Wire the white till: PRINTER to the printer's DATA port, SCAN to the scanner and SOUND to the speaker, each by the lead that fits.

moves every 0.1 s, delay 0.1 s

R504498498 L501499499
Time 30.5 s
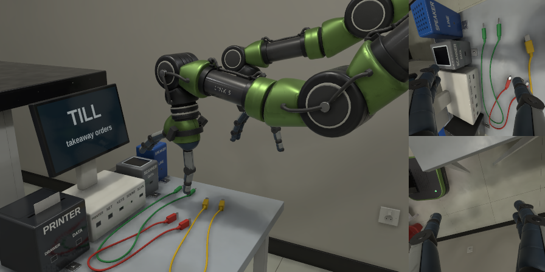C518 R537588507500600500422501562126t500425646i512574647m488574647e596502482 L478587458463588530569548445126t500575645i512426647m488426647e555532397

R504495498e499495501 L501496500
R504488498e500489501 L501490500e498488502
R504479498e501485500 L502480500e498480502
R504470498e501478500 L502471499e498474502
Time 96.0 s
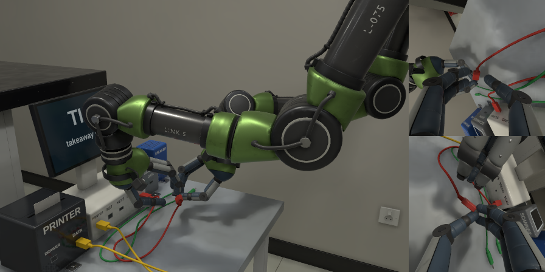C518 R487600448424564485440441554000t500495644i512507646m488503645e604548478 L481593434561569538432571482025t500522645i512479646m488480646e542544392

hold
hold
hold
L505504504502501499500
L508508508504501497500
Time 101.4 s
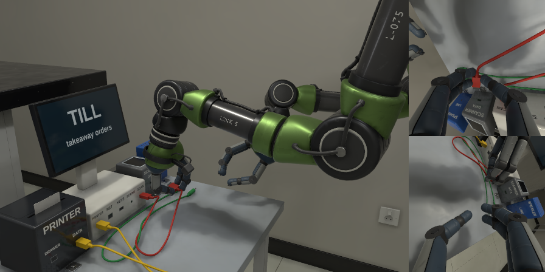C518 R515596466423561483440439552016t500483645i512516647m488516647e634549481 L483599457509591541431535437009t500514645i512490646m488486646e559548393

L498506530483475515500
L496507528483477513500
L492508525486481510500t500488496i500508497m500510497
L489507520490487507500t500489496
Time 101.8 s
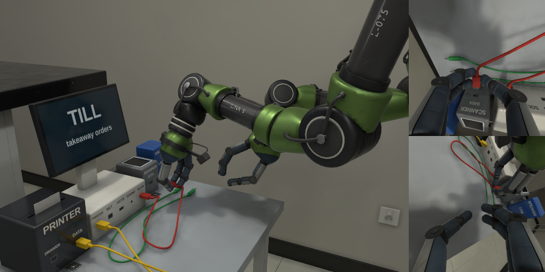C518 R515596467423562483440439552016t500483645i512516647m488516647e634549481 L481601465487596525444514418009t500514645i512490646m488486646e557547400

L488506514
L490504508
hold
hold
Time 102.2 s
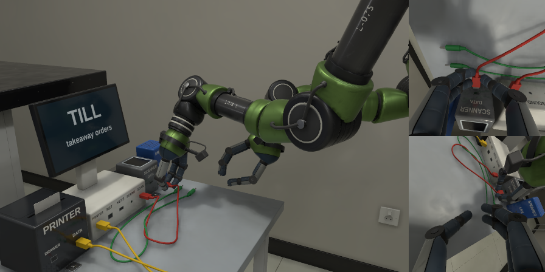C518 R515596467423562483440439552016t500483645i512516647m488516647e634549481 L477603470481597517451506413009t500514645i512490646m488486647e551543409

hold
hold
hold
L498499500499500499500
L495499501
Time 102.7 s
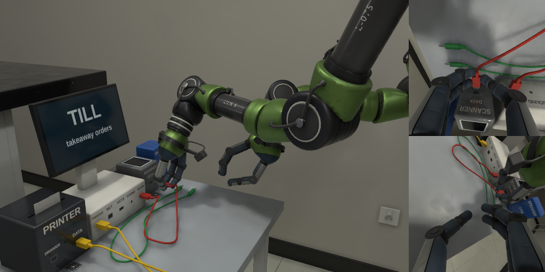C518 R515596467423562483440439552016t500483645i512516647m488516647e634549481 L477603470481597517451506413009t500514645i512490646m488486647e551543409

L493499503499500498500
L492499503499500499500
L493499503
L495499502
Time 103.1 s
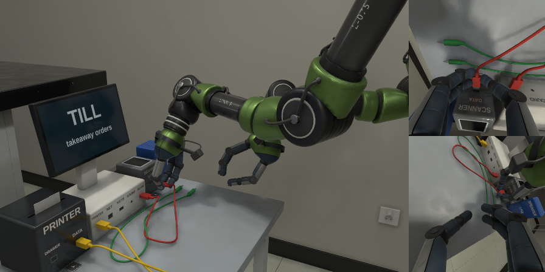C518 R515596467423562483440439552016t500483645i512516647m488516647e634549481 L474603471483597516451506413009t500514645i512490646m488486647e548541412

L496499502
L497499502
L497499502
L497499502
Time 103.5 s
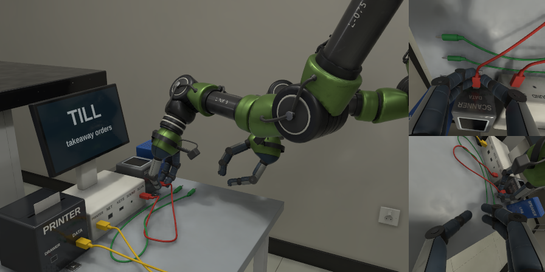C518 R515596467423562483440439552016t500483645i512516647m488516647e634549481 L473603472483597516451506413009t500514645i512490646m488486647e547541413

L497499501t500488495m500510496
Lt500487495i500510496m500511496
L498499501t500485494i500511496m500513495
Lt500484493i500511495
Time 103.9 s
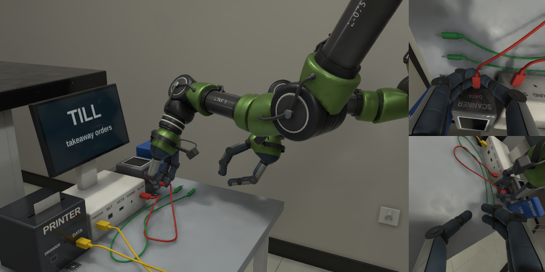C518 R515596467423562483440439552016t500483645i512516647m488516647e634549481 L472603472483597516451506413008t500514645i512490646m488486647e547540414

hold
hold
L498498501
L497498502
L495498503501500501500
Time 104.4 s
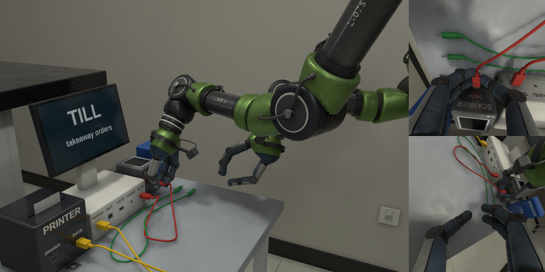C518 R515596467423562483440439552016t500483645i512516647m488516647e634549481 L472603472483597515451506413008t500513645i512490646m488486647e547540414

L493498504
L491498505
L491498505
hold
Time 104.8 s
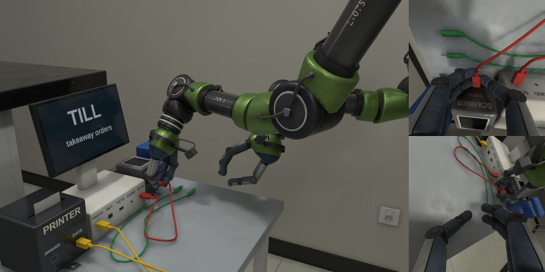C518 R515596466423561483440439552016t500483645i512516647m488516647e634549481 L471603472483597516451506413008t500513645i512490646m488486647e546540414

hold
L498498501
L501498500
L503499499
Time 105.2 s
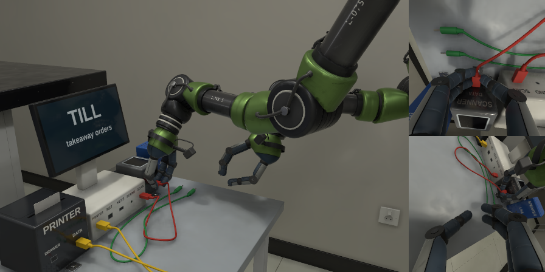C518 R515596466423562483440439552016t500483645i512516647m488516647e634549481 L471603472483597516451506413008t500513645i512490646m488486647e545539415

L504499499
hold
hold
L503498499
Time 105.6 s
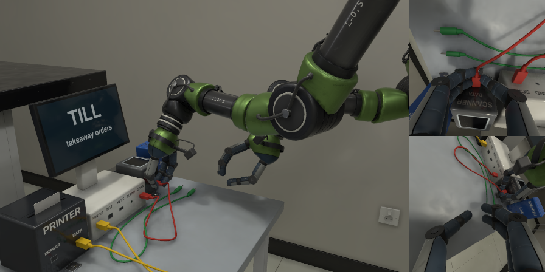C518 R515597467423562483440439552016t500483645i512516647m488516647e634549481 L471603472483597516451506413008t500513645i512490646m488486647e546540414

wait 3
Lt500487494i500510496m500511495
Lt500495497i500502498m500505497
Lt500504500i500494500m500497499
Lt500507501i500491501m500495500
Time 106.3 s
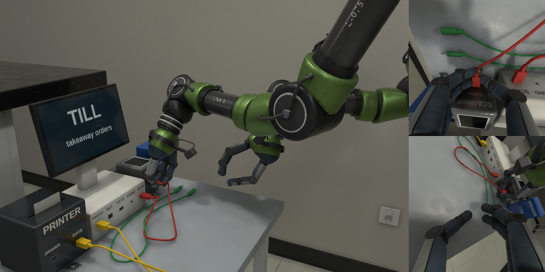C518 R515596467423562483440439552016t500483645i512516647m488516647e634549481 L471603472482597516451506413010t500514645i512490646m488486647e546540414

Lt500507501i500490501m500494500
Li500494501
Lt500502500m500498500
hold
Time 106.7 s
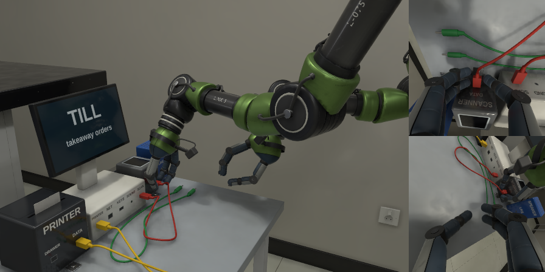C518 R515596467423562483440439552016t500483645i512516647m488516647e634549481 L472603472483597516451506413024t500521645i512480647m488480646e547540414

Lt500499500
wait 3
L501500499
hold
L501500498
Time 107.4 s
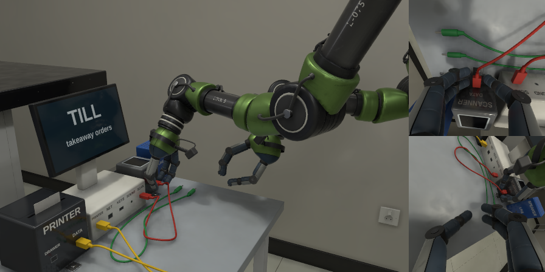C518 R515596467423562483440439552016t500483645i512516647m488516647e634549481 L472603472483597516451506413023t500521645i512480647m488480646e547540414

hold
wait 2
Rt500496500i500504500m500504500 L502495499
R500500499501499500500m500505500 L504489497500501500500
R497499496502495499500t500496500i500504500 L509481491499506499500
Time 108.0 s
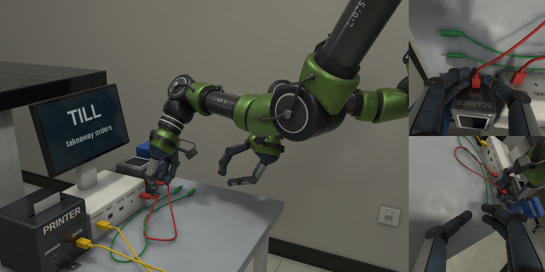C518 R515596467423562483440439552020t500481645i512518647m488517647e634549481 L472603472483597516451506413023t500521645i512480647m488480646e547541413

R492499492504489498500m500502500 L513475482498511499500
R485499486508481497500 L514476465497519498500
R479499480511473497500 L512483449496525497500
R475498476513469497500 L508491436495530497500
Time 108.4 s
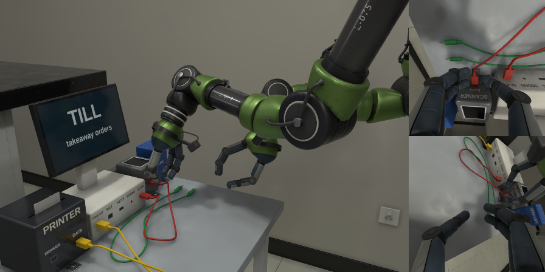C518 R513597465426564478434438543025t500478645i512520647m488520647e629550481 L475596467485598516442505418023t500520645i512480647m488480646e551543408

R473498474514466498500 L504497429494532497500
R473498474515466500500 L502501425494532498500
R473499473515466502500 L502502423494532499500
R474499474514466504500 L502502423493532500500
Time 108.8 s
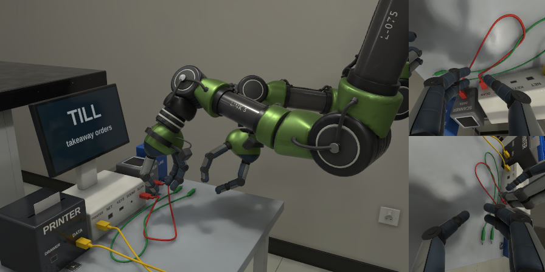C518 R505597456438569463424436507025t500478645i512520647m488520647e612549481 L477595446495599514418504443023t500520645i512480647m488480646e561548393

R474498474514466505500 L503502424493533500500
R474498474513466507500 L502502425493532501500
R474499474511466509500 L502502428493531501500
R474499474510466510500 L502501439494526502500
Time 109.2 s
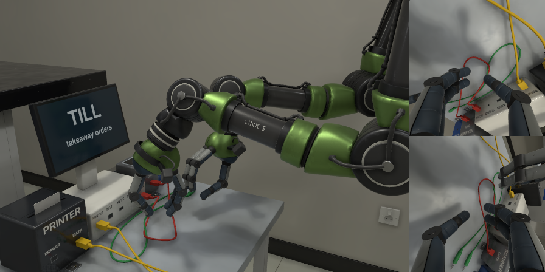C518 R496596447451573453432434468025t500478645i512520647m488520647e598546478 L478596420500600508403502476023t500520645i512480647m488480646e572550383

R474499474508466511500 L502501453495520502500
R474499475507467513500 L502500472497512502500
R474499475505467513500
R474499476503467514500 L501499496
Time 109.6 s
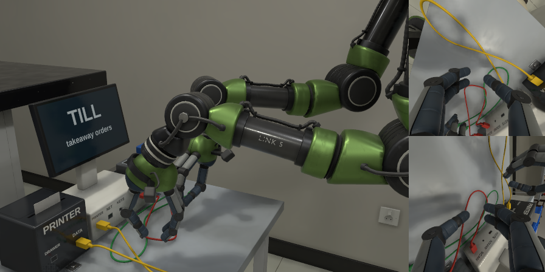C518 R486597437464573442463431437025t500478645i512520647m488520647e584541474 L478596403500600503400500501023t500520645i512480647m488480646e580550381

R475499476502468514500
R480499480500473512500
R485499484500480509500
R492499491500488505500
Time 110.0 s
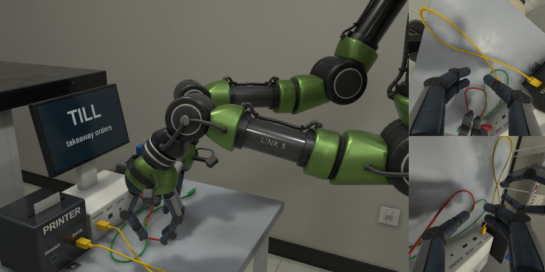C518 R479597429476569432497429429025t500478645i512520647m488520647e575536472 L478596402499600503400499502023t500520645i512480647m488480646e580550381

R497499496500494503500
R500499499
hold
hold
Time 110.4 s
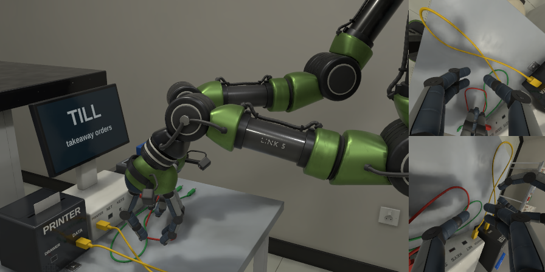C518 R477597427479568430504429429025t500478645i512520647m488520647e574535471 L478596402499600502400499502023t500520645i512480647m488480646e580550381

hold
hold
hold
L502499501
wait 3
B500500499
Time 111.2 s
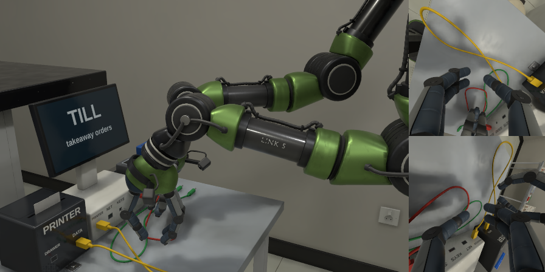C518 R477597427479568430505429429025t500478645i512520647m488520647e574535471 L478596402499600502400499502023t500520645i512480647m488480646e580550381

B499498492
B498496480
B496493465
B495491452
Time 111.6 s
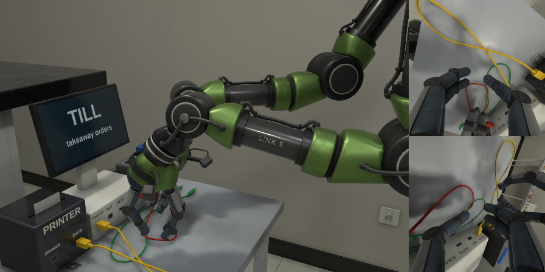C518 R479597436475569432500430429025t500478645i512520647m488520647e578535474 L478596411500600503400499508023t500520645i512480647m488480646e579550384

B493488441
B492487433
B492486428
B492486426
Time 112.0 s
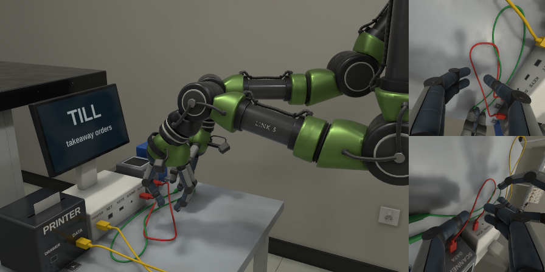C518 R488597462464568437489429430025t500478645i512520647m488520647e590536482 L483596437500600502403499524023t500520645i512480647m488480646e578550392

B492486428
B492487433
B493488441
B495490451
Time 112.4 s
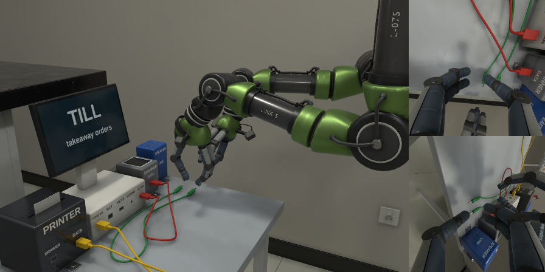C518 R507596494450568447473429435025t500478645i512520647m488520647e613535491 L497596471501600502411499546023t500520645i512480647m488480646e579550407

B496493463
B498496478
hold
hold
